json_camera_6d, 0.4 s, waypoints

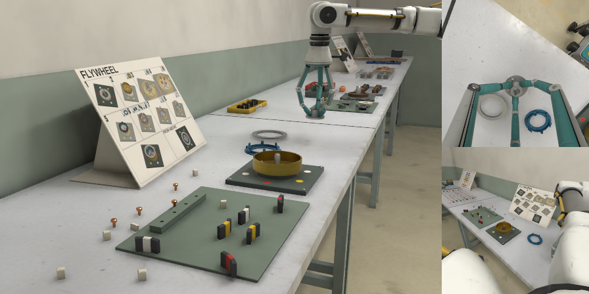R 296 -109 1418, 0 96 27, -37 25 -89, 20, tips 0 -13 198, 15 9 199, -16 9 199. Base. Camera 356, 0 -96 -26
{"arm": {"position": [0.296, -0.109, 1.418], "rotation": [0.928, 0.098, -0.359, -0.372, 0.252, -0.893], "gripper": 0.020, "thumb": [0.000, -0.013, 0.198], "index": [0.015, 0.009, 0.199], "middle": [-0.016, 0.009, 0.199]}, "base": [0.000, 0.000, 0.000]}

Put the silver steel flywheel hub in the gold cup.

{"arm": {"position": [0.250, -0.083, 1.321], "rotation": [0.612, 0.204, -0.764, -0.791, 0.161, -0.591], "gripper": 0.024, "thumb": [0.000, 0.011, 0.189], "index": [-0.020, -0.011, 0.181], "middle": [0.019, -0.011, 0.182]}, "base": [0.000, 0.000, 0.000]}
